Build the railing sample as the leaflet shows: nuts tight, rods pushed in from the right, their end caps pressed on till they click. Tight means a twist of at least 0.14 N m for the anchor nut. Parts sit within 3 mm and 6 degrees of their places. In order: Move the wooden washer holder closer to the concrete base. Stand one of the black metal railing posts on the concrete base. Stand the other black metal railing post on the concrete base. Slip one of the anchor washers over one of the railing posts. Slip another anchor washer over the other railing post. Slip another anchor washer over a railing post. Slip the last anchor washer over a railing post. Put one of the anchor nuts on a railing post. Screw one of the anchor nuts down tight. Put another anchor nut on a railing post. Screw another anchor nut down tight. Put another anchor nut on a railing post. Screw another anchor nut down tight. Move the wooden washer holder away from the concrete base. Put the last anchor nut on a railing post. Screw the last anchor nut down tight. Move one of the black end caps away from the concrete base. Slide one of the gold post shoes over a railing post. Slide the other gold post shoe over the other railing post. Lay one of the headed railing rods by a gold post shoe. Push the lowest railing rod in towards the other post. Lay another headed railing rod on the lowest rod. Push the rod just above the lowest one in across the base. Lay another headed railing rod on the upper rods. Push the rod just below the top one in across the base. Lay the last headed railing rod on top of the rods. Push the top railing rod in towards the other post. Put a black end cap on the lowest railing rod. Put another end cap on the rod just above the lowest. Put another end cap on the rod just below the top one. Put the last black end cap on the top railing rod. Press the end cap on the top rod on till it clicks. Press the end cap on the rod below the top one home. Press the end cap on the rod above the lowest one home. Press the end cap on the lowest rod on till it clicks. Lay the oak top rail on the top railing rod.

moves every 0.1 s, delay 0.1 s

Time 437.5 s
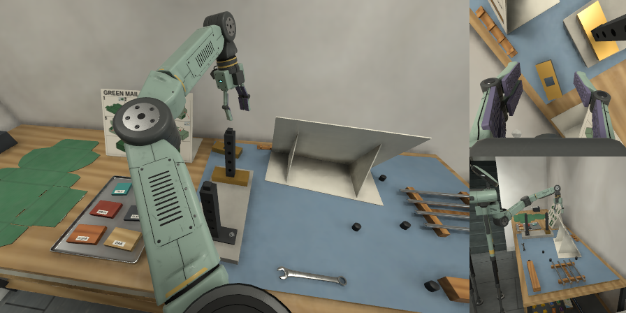C542 R505574397520598497429512430070e464545319

R501509504505518503500
R501509503504517503500
R502509503504518503500
R501510503504518503500
R501510503503518503500
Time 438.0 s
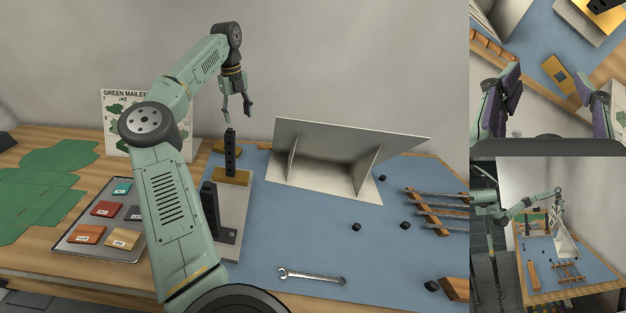C542 R506579399514599499409512460070e464547320

R501509503503518504500
R502509503503517503500
R501507502502513502500
R500505501501509502500
hold
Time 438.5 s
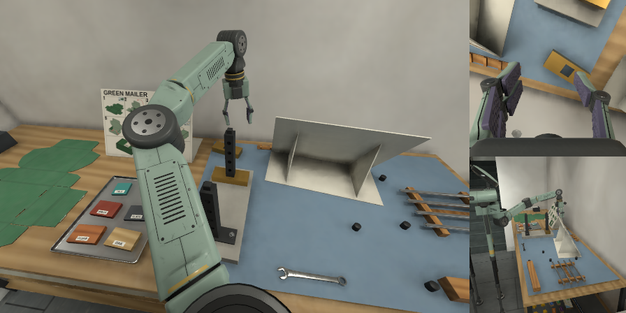C542 R506584400509600501401509488070e465549321

R500500501501501500500
R500500501
R500500500
hold
Re501492498
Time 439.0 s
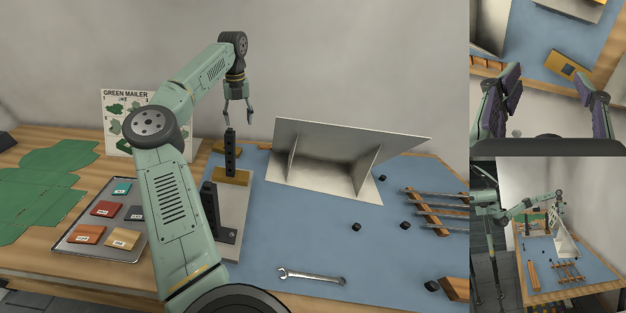C542 R506584400508600501401508491070e464549321

Re502484495
Re503481493
Re504481493
hold
hold
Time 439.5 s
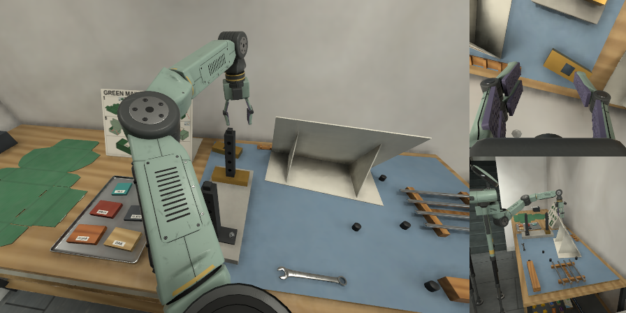C542 R506584400508600501401508491070e466542319

hold
R500503501500505501500
R501505501501510502500
R501508502502514503500
R501509502502516503500
